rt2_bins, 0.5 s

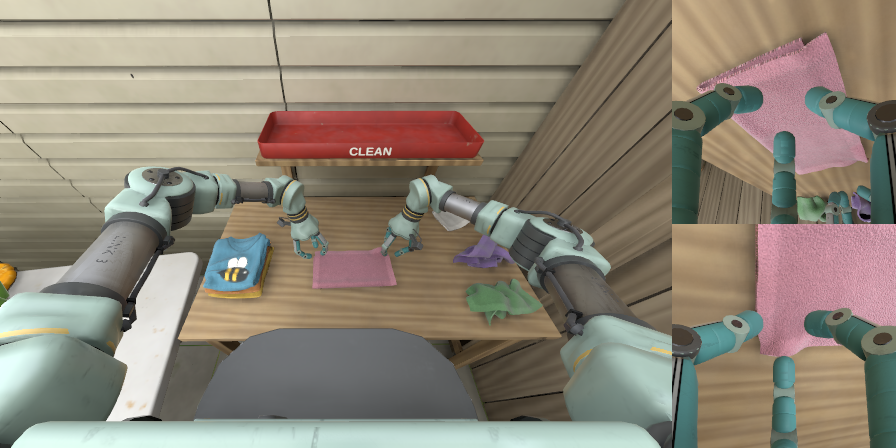R 546 -184 75, -13 25 -96, 37 91 18, 36, tips 0 -26 147, 22 13 147, -23 13 147. L 542 69 76, -13 -26 -96, 99 8 -15, 36, tips 0 26 147, 23 -13 147, -23 -13 147. Base. Head 0 48. Camera 106 -1 699, 67 0 -75, 0 -100 0

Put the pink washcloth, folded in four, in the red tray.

0 130 130 133 121 109 200 191 128 128 128 128 128 128 128 128 128 119 125 133 137 125 164 190 128 128 128 128 128 128 128 128 128 128 128 128 128 128
